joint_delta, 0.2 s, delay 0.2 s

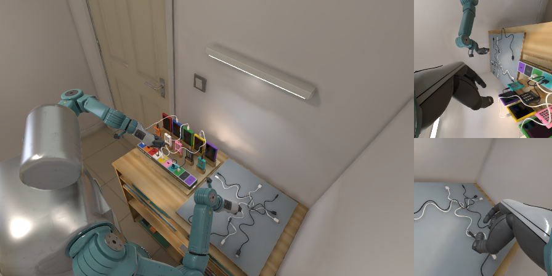R joints 39 35 -32 110 12 -100 86, 542 -290 929, 19 15 -97, 62 -78 0, 16, tips 17 25 106, 17 69 108, 6 44 74. L joints 86 56 -74 138 50 -52 -17, 463 101 1103, 79 -2 -62, 2 100 0, 16, tips 15 -25 124, 15 -68 125, 6 -44 74. Torso joints 319. Base. Camera 109 -509 1843, 52 48 -71, 74 -67 9

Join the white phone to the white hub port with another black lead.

R472472500433430499593499t500500500i500499500m499500500 L501500501500502499500501t500501500i500500500m500500500 T499 B500500500
